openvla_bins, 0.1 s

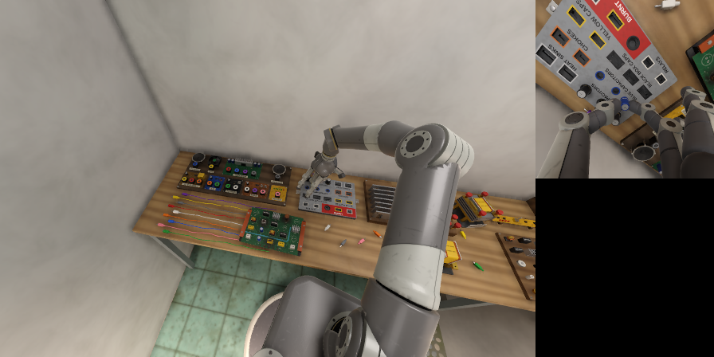R 250 15 1012, -3 61 79, -83 43 -36, 9, tips 0 -17 175, 30 100 175, 0 15 178, -30 100 175. Base. Head 26 53. Camera 929, 0 -59 -80

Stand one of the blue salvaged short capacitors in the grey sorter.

129 132 137 128 128 128 0 128 128 128 128 128 128 128 128 128 128 128 128 128 128 128 128 128
